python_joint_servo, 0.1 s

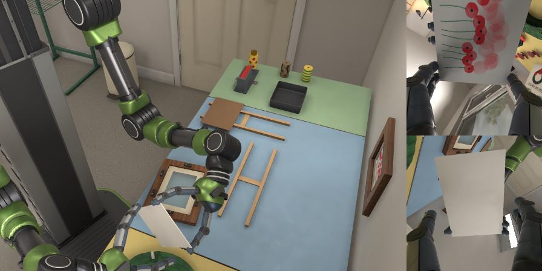R joints 3 11 99 53 -78 -121, 559 -21 951, -8 99 -11, -77 0 64, 126, tips 0 -79 143, 12 78 144, -12 78 144. L joints 3 16 97 52 -78 -114, 600 20 999, -3 -100 -6, 76 2 -64, 122, tips 0 70 146, 12 -69 147, -12 -69 147. Torso joints 565. Base. Camera 957 -265 1722, -49 52 -69, 73 68 0
right.servo_j([0.047, 0.185, 1.720, 0.918, -1.359, -2.104])
right.gripper.move(0.126)
right.move_thumb(0.000, -0.079, 0.143)
right.move_index(0.012, 0.078, 0.144)
right.move_middle(-0.012, 0.078, 0.144)
left.servo_j([0.044, 0.284, 1.697, 0.915, -1.354, -1.994])
left.gripper.move(0.122)
left.move_thumb(0.000, 0.070, 0.146)
left.move_index(0.012, -0.069, 0.147)
left.move_middle(-0.012, -0.069, 0.147)
torso.move(0.565)
base.move(0.000, 0.000, 0.000)

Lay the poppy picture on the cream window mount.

right.servo_j([0.013, 0.186, 1.720, 0.901, -1.339, -2.094])
right.move_thumb(0.000, -0.078, 0.144)
right.move_index(0.012, 0.078, 0.145)
right.move_middle(-0.012, 0.078, 0.145)
left.servo_j([0.044, 0.287, 1.694, 0.915, -1.354, -1.994])
left.gripper.move(0.108)
left.move_thumb(0.000, 0.059, 0.149)
left.move_index(0.012, -0.059, 0.150)
left.move_middle(-0.012, -0.058, 0.150)
